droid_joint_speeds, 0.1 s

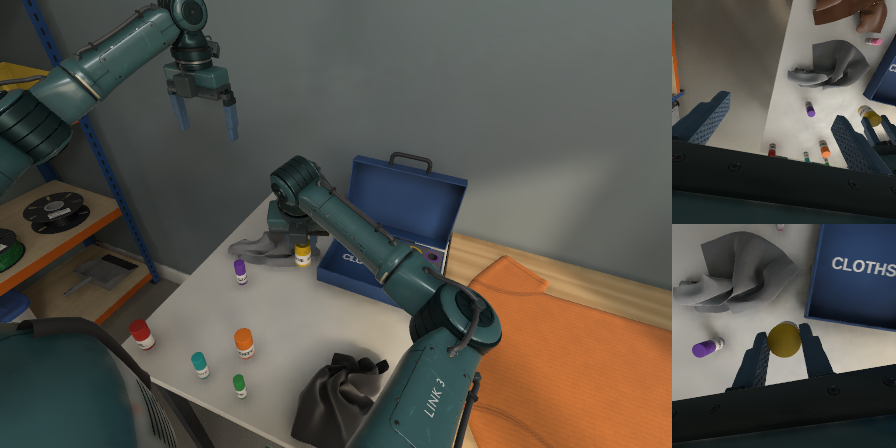R joints 78 18 -72 91 63 -91 48, 529 -14 134, 32 11 -94, 34 -94 0, 33. L joints 103 21 -71 44 82 -115 24, 595 229 309, 0 0 -100, 0 -100 0, 110. Torso joints 363. Base. Camera 78 -235 605, 73 24 -64, 35 -93 5

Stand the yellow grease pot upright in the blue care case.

[0.03, 0.16, 0.08, -0.30, 0.02, 0.01, -0.20, 0.74, 0.00, 0.01, 0.00, 0.00, 0.00, 0.00, -0.01, 0.00, 0.000, 0.000, 0.000, 0.00]
